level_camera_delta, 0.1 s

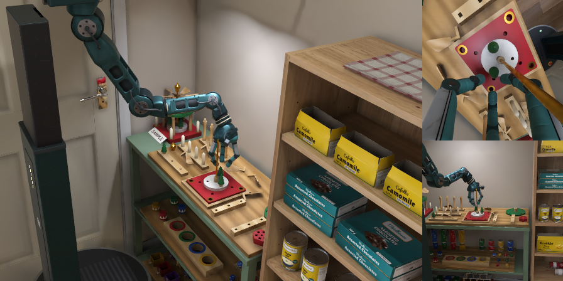R 85 1075 1721, -6 99 -11, -87 0 49, 33, tips 0 -25 152, 22 12 153, -21 12 152. Base. Camera 1193, 2 50 87, 100 -4 0

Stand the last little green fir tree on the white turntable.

R491486532500485502501t500500500i500500500m500501500
